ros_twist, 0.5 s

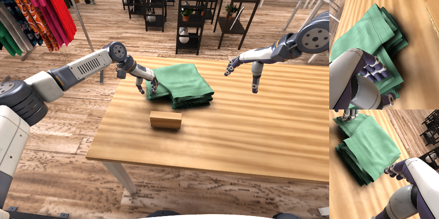R 516 -302 214, 0 0 -100, 87 50 0, 96, tips 15 -12 123, 21 104 125, 4 106 125, -13 107 121, -28 104 103. L 640 38 72, 0 0 -100, -13 99 0, 32, tips 15 -24 124, 21 -70 126, 4 -71 126, -12 -75 121, -28 -73 110. Base. Head -4 50. Camera 127 -5 541, 64 -4 -77, -7 -100 0

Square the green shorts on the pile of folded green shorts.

right_twist: {linear: {x: 0.000, y: 0.000, z: 0.000}, angular: {x: 0.00, y: 0.00, z: 0.00}}
right_gripper: {position: 0.096}
right_thumb: {thumb_x: 0.000, thumb_y: 0.000, thumb_z: 0.000}
right_index: {index_x: 0.000, index_y: 0.000, index_z: 0.000}
right_middle: {middle_x: 0.000, middle_y: 0.000, middle_z: 0.000}
right_ring: {ring_x: 0.000, ring_y: 0.000, ring_z: 0.000}
right_little: {little_x: 0.000, little_y: 0.000, little_z: 0.000}
left_twist: {linear: {x: -0.005, y: 0.034, z: 0.000}, angular: {x: 0.00, y: 0.00, z: 0.00}}
left_gripper: {position: 0.034}
left_thumb: {thumb_x: 0.000, thumb_y: 0.002, thumb_z: 0.000}
left_index: {index_x: 0.000, index_y: -0.002, index_z: 0.000}
left_middle: {middle_x: 0.000, middle_y: 0.000, middle_z: 0.000}
left_ring: {ring_x: -0.002, ring_y: 0.005, ring_z: 0.000}
left_little: {little_x: 0.000, little_y: 0.000, little_z: 0.000}
cmd_vel: {linear: {x: 0.000, y: 0.000}, angular: {z: 0.000}}
head: {pan: 0.00, tilt: 0.00}
